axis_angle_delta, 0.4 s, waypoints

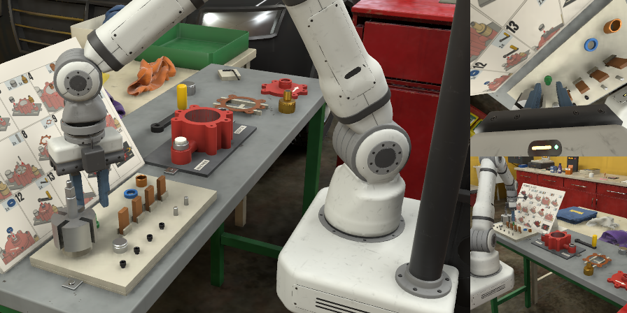R 463 302 52, 0 0 -100, -58 -82 0, 30. Camera -95 989 558, 35 -83 -44, -92 -40 1

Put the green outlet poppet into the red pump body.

position: 0.1 0.1 -1.0; rotation: 0.99 0.02 0.11 0.1; gripper: 2.4
